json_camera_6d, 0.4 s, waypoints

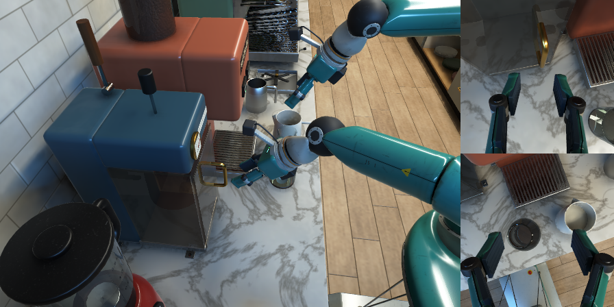R 164 -149 770, -42 46 78, 45 -64 62, 80. L 29 47 719, -61 33 71, 38 -67 64, 41. Camera 1639, -4 -71 -71
{"right": {"position": [0.164, -0.149, 0.770], "rotation": [-0.791, -0.609, -0.060, 0.449, -0.644, 0.619], "gripper": 0.080}, "left": {"position": [0.029, 0.047, 0.719], "rotation": [-0.690, -0.666, -0.281, 0.382, -0.666, 0.640], "gripper": 0.041}}

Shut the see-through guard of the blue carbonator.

{"right": {"position": [0.164, -0.149, 0.770], "rotation": [-0.791, -0.609, -0.060, 0.449, -0.644, 0.619], "gripper": 0.080}, "left": {"position": [0.049, 0.051, 0.688], "rotation": [-0.695, -0.666, -0.271, 0.383, -0.662, 0.645], "gripper": 0.070}}
